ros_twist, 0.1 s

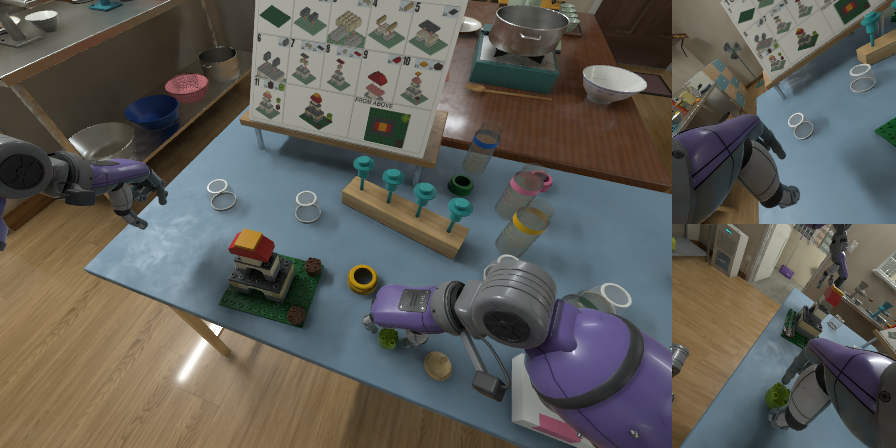R 329 -87 784, 0 -1 -100, 40 91 0, 24, tips 15 20 124, 15 73 125, 6 43 74, -10 40 66. L 531 340 859, 0 0 -100, -97 26 0, 27, tips 14 -18 124, 15 -76 125, 7 -43 74, -10 -41 66. Base. Head 0 52. Camera 170 0 1279, 62 0 -79, 0 -100 0

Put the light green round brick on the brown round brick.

right_twist: {linear: {x: 0.001, y: 0.002, z: -0.005}, angular: {x: 0.00, y: 0.00, z: 0.00}}
right_gripper: {position: 0.018}
right_thumb: {thumb_x: -0.003, thumb_y: 0.013, thumb_z: 0.000}
right_index: {index_x: 0.000, index_y: -0.018, index_z: 0.000}
right_middle: {middle_x: 0.000, middle_y: 0.000, middle_z: 0.000}
right_ring: {ring_x: 0.000, ring_y: 0.000, ring_z: 0.000}
left_twist: {linear: {x: 0.000, y: 0.000, z: 0.000}, angular: {x: 0.00, y: 0.00, z: 0.00}}
left_gripper: {position: 0.027}
left_thumb: {thumb_x: 0.000, thumb_y: 0.000, thumb_z: 0.000}
left_index: {index_x: 0.000, index_y: 0.000, index_z: 0.000}
left_middle: {middle_x: 0.000, middle_y: 0.000, middle_z: 0.000}
left_ring: {ring_x: 0.000, ring_y: 0.000, ring_z: 0.000}
cmd_vel: {linear: {x: 0.000, y: 0.000}, angular: {z: 0.00}}
head: {pan: 0.00, tilt: 0.00}
